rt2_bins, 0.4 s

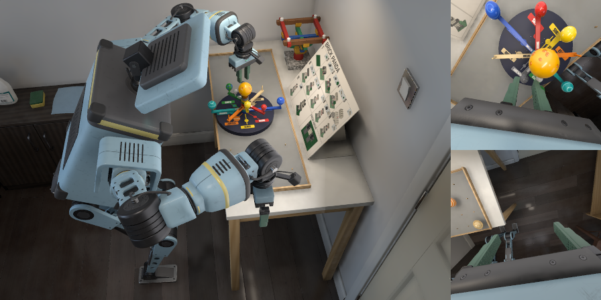R 445 -400 321, 0 0 -100, 0 -100 0, 110. L 494 301 174, 0 -1 -100, -87 -50 0, 27. Base. Camera 309 -994 1299, 5 63 -77, 99 -11 -3

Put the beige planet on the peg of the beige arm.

0 128 128 128 128 128 128 0 114 57 153 128 128 128 101 128 128 128
